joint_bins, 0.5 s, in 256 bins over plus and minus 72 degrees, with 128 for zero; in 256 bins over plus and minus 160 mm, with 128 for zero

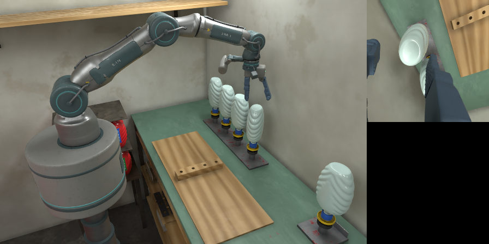R joints 4 55 53 0 71 -55, 759 -51 348, 0 0 -100, -77 63 0, 76. Torso joints 357. Base. Camera 104 -1009 867, 29 82 -49, 93 -36 -5

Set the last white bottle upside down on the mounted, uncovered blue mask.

127 130 126 129 128 129 215 128 128 128 128
